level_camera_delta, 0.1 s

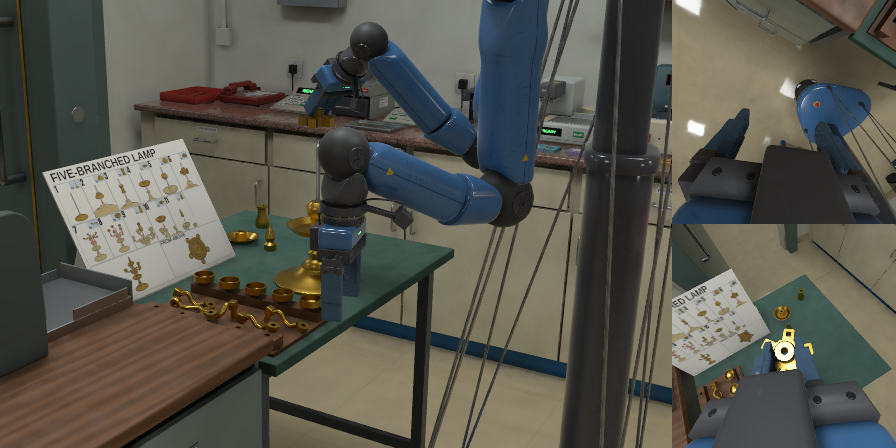R -34 301 1890, -45 68 58, 79 0 61, 30. L 17 487 1246, 0 100 0, 26 0 96, 94. Base. Camera 673, 1 28 96, 100 -2 0

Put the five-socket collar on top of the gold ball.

R504498459501498500470 L500500500500500500500 B500500500
